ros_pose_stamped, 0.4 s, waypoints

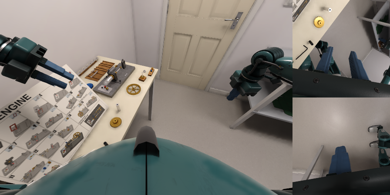R 451 -407 145, 0 0 -100, -100 3 0, 0. L 375 257 320, 12 -62 -78, 17 -76 63, 36. Base. Head 0 50. Camera 106 0 558, 64 0 -77, 0 -100 0
right_pose: {position: {x: 0.4512, y: -0.4066, z: 0.1452}, orientation: {x: -0.698, y: 0.716, z: 0.001, w: 0.000}}
right_gripper: {position: 0.0000}
left_pose: {position: {x: 0.3750, y: 0.2573, z: 0.3196}, orientation: {x: 0.937, y: 0.098, z: 0.028, w: 0.334}}
left_gripper: {position: 0.0361}
base: {forward: 0.0000, left: 0.0000, turn_left: 0.000}
head: {pan: 0.001, tilt: 0.874}

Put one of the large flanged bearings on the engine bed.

right_pose: {position: {x: 0.4509, y: -0.4067, z: 0.1456}, orientation: {x: -0.698, y: 0.716, z: 0.001, w: 0.000}}
left_pose: {position: {x: 0.3251, y: 0.3642, z: 0.3281}, orientation: {x: 0.961, y: 0.042, z: 0.037, w: 0.270}}
base: {forward: 0.0000, left: 0.0001, turn_left: 0.000}
